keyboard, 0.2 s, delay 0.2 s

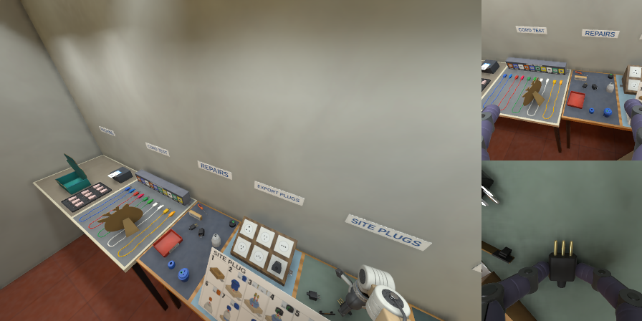R 399 789 206, 0 100 0, 90 -1 44, 25, tips 0 -20 146, 0 21 146. L -556 251 104, 24 50 83, 96 0 -28, 126, tips 0 75 146, 0 -74 147. Base. Camera 805, 0 54 84, 100 0 0

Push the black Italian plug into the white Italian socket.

R> a1 r14 x18
